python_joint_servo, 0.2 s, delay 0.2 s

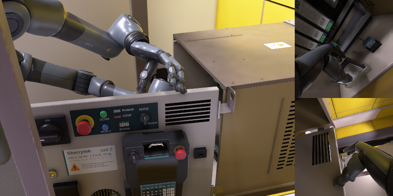R joints 148 44 -133 110 93 -106 93, 537 -230 1127, -21 -69 -69, 70 -60 39, 96, tips 17 -9 122, 29 106 123, 6 107 125, -18 107 121. L joints 58 22 -55 72 11 -72 51, 746 53 828, 23 27 -94, -97 10 -21, 62, tips 17 -5 124, 27 -85 125, 6 -82 125, -16 -83 121. Torso joints 530. Camera 395 -837 1456, 16 86 -48, 98 -21 -5
right.servo_j([2.588, 0.772, -2.321, 1.913, 1.626, -1.847, 1.621])
right.gripper.move(0.096)
right.move_thumb(0.017, -0.009, 0.122)
right.move_index(0.029, 0.106, 0.123)
right.move_middle(0.006, 0.107, 0.125)
right.move_ring(-0.018, 0.107, 0.121)
left.servo_j([1.021, 0.381, -0.968, 1.258, 0.191, -1.251, 0.894])
left.gripper.move(0.062)
left.move_thumb(0.017, -0.005, 0.124)
left.move_index(0.027, -0.085, 0.125)
left.move_middle(0.006, -0.082, 0.125)
left.move_ring(-0.016, -0.083, 0.121)
torso.move(0.530)

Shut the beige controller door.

right.servo_j([2.589, 0.775, -2.323, 1.917, 1.623, -1.845, 1.621])
right.move_thumb(0.017, -0.008, 0.122)
right.move_index(0.029, 0.106, 0.124)
left.gripper.move(0.096)
left.move_thumb(0.016, 0.013, 0.122)
left.move_index(0.029, -0.106, 0.123)
left.move_middle(0.006, -0.107, 0.125)
left.move_ring(-0.018, -0.104, 0.121)
